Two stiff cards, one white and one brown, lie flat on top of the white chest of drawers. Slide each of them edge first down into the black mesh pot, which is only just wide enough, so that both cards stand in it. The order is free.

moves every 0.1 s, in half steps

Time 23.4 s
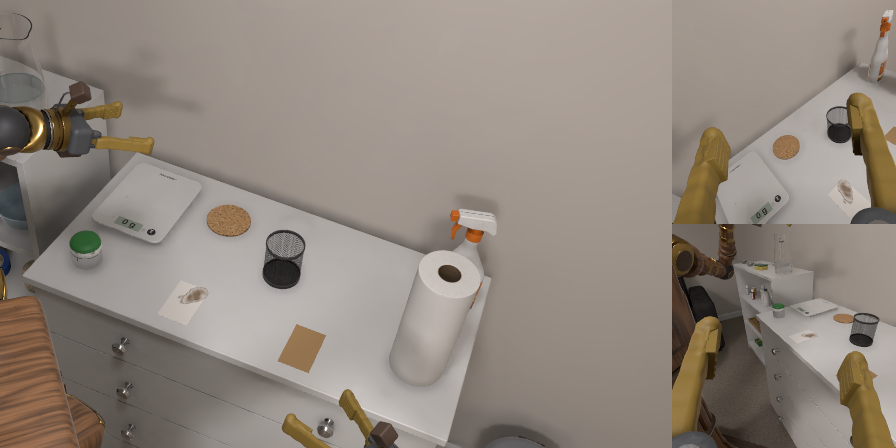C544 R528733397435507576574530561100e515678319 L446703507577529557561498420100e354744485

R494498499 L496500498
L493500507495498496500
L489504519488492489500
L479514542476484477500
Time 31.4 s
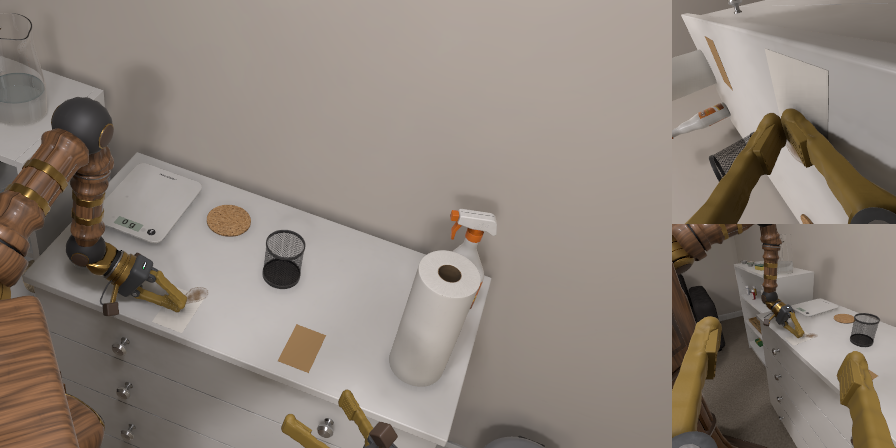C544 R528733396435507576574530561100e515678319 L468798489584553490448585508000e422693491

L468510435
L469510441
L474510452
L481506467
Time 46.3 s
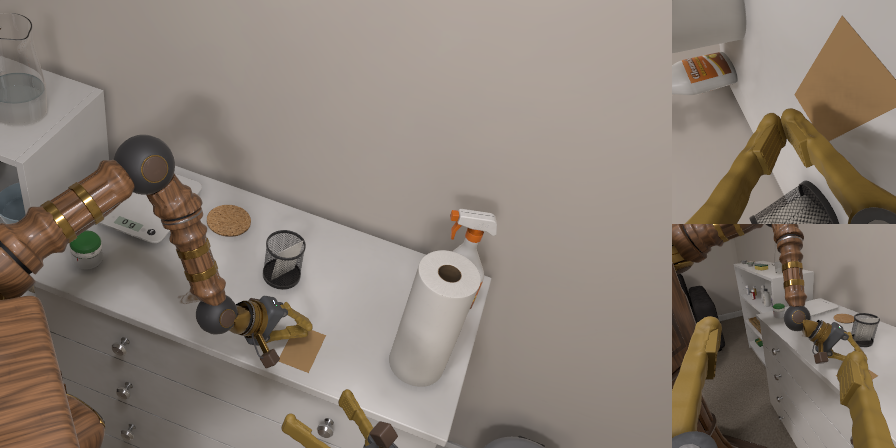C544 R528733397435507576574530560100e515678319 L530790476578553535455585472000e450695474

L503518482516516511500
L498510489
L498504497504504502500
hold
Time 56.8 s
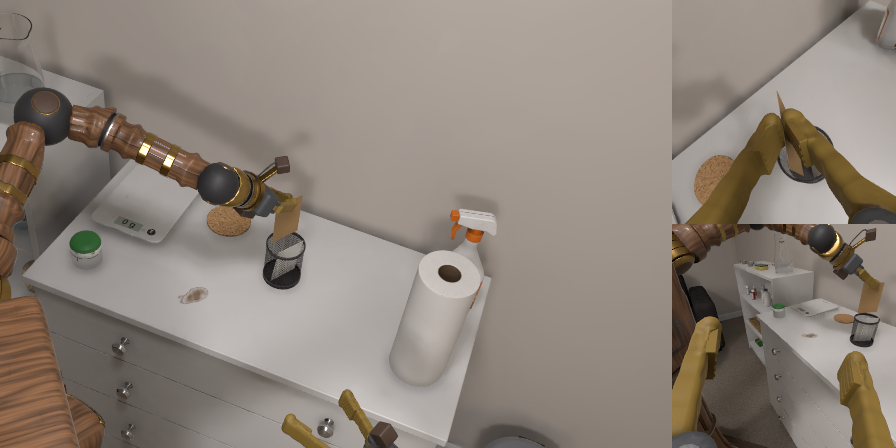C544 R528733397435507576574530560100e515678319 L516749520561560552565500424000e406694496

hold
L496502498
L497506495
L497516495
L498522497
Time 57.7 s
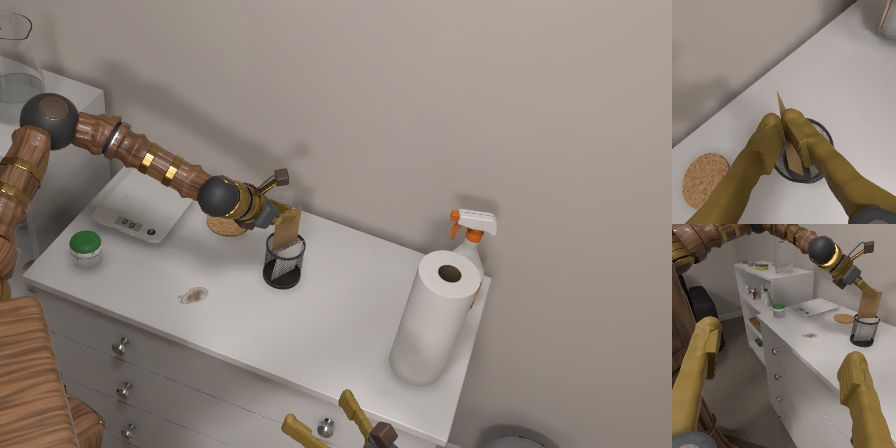C544 R528733396435507576574530560100e515678319 L517757520561560551564499423000e408697496

L491572504495502496500
L489576505495500496500
L491572504
L491562501496500498500
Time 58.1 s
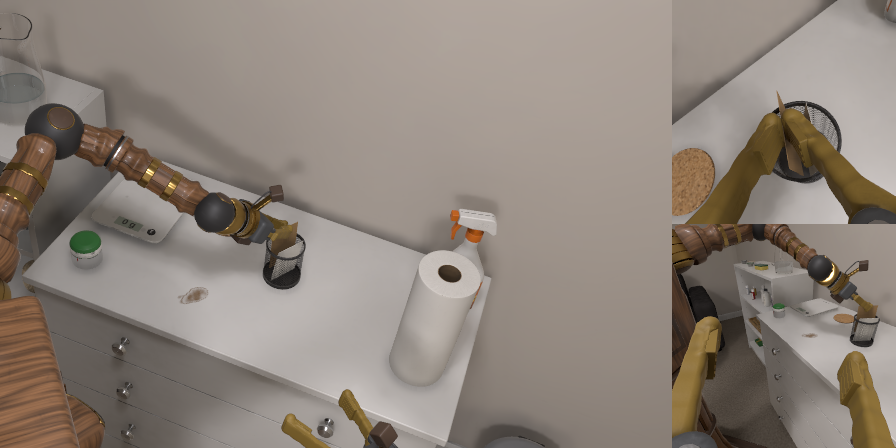C544 R528733397435507576574530560100e515678319 L516770521563560549564496423000e409703498

L493546500
L493530500
L494516499
hold
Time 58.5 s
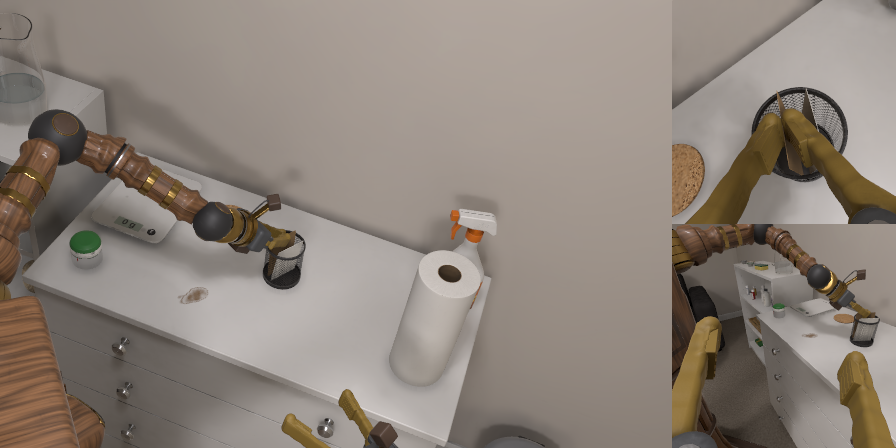C544 R528733397435507576574530560100e515678319 L515775521563560549564495423000e410707498

hold
hold
L494498499500500500510
L494498499500500500507
hold
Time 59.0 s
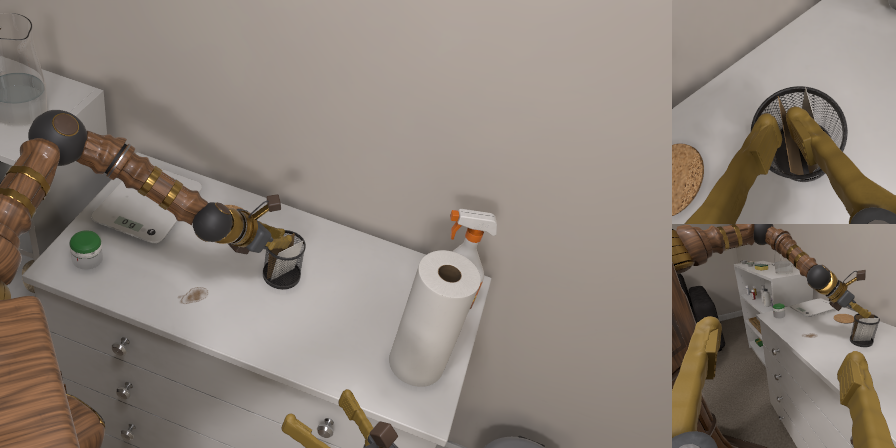C544 R528733397435507576574530560100e515678319 L515775521563560549564495423013e410707498

hold
hold
L493490497
L490478495500498500512
L484458489
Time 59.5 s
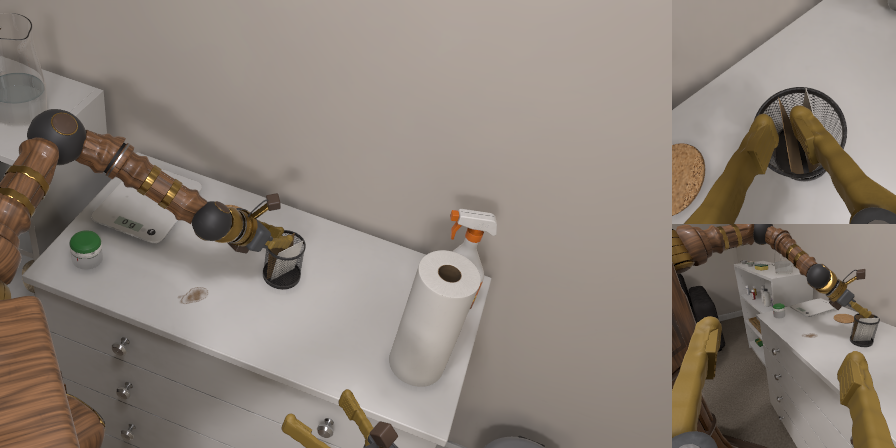C544 R528733397435507576574530560100e515678319 L515774521563560549564495423015e409706498

L476442482500500500535
L464428473
L451420465500500500540
L435422454500500500528
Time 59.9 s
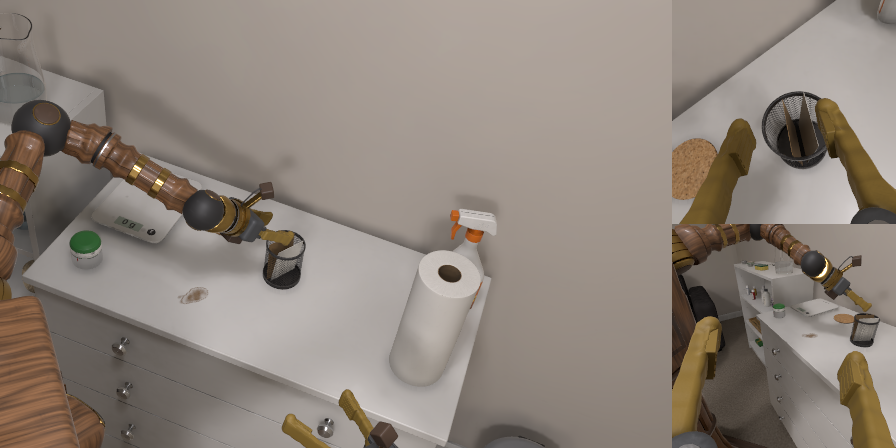C544 R528733397435507576574530561100e515678319 L511763517563560549564495423061e402702498

L425430446500500500539
L416440440
L415448438
L425458446
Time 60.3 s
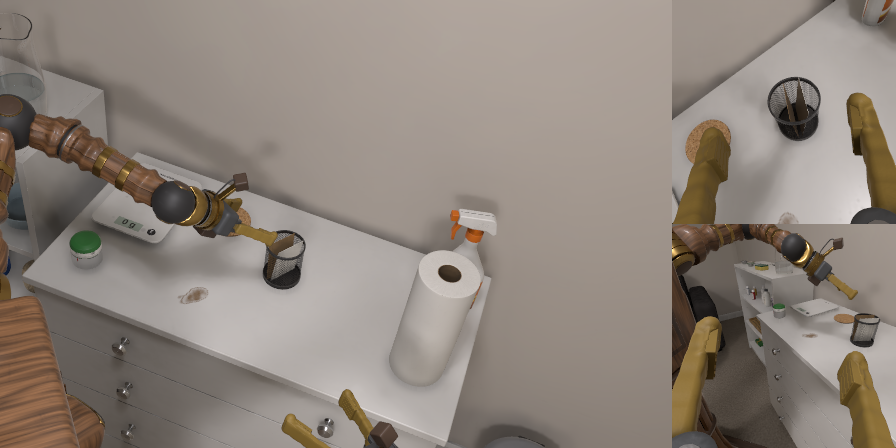C544 R528733397435507576574530561100e515678319 L498753508564560548564495423100e388703498

L442470459
L463482476
hold
hold
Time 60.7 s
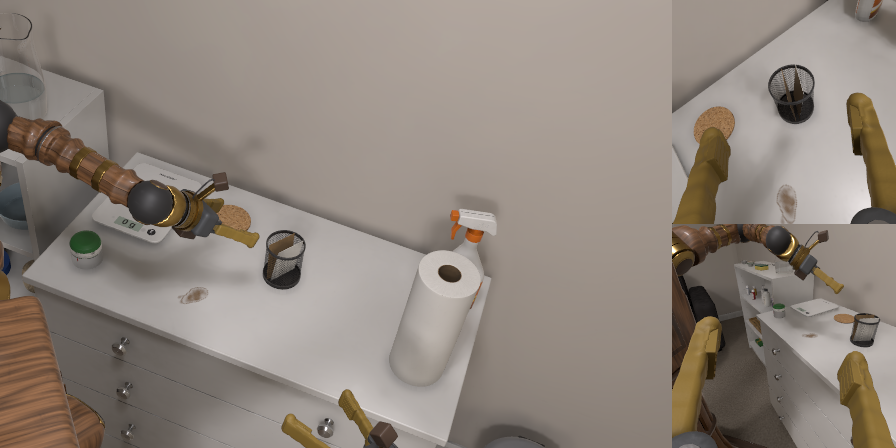C544 R528733397435507576574530561100e515678319 L491749502564560548564495423100e382705498

L494498499
hold
hold
hold
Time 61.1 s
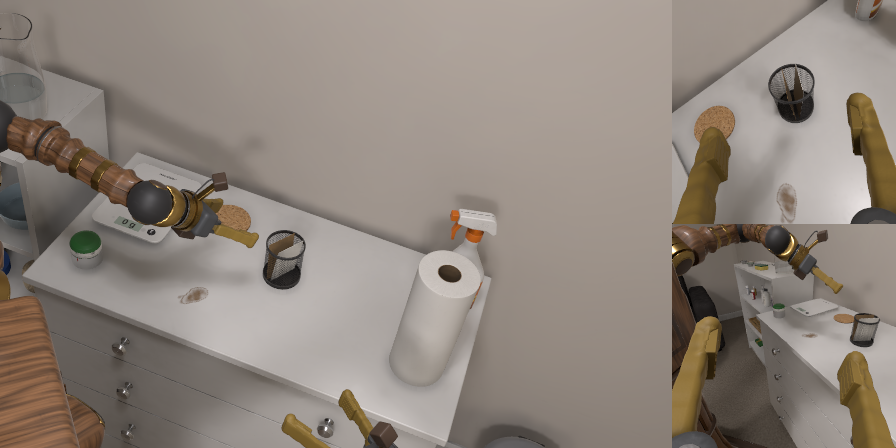C544 R528733397435507576574530560100e515678319 L491749502563560549564495423100e382705498

hold
hold
hold
hold
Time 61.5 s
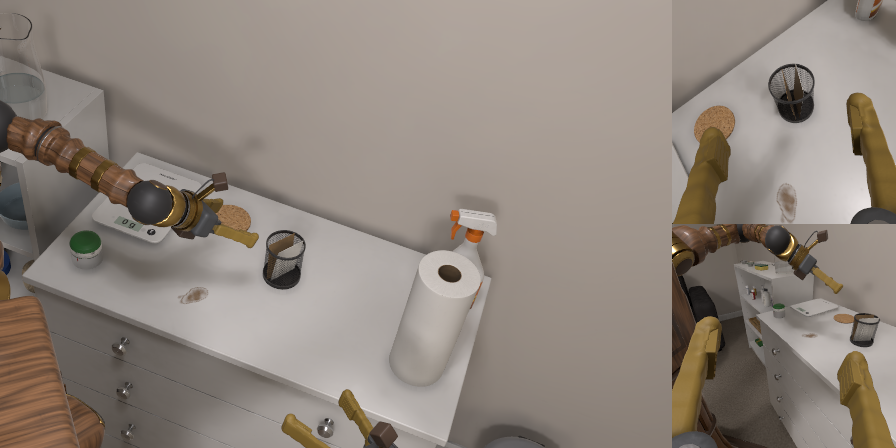C544 R528733397435507576574530560100e515678319 L491749502563560549564495423100e382705498

done
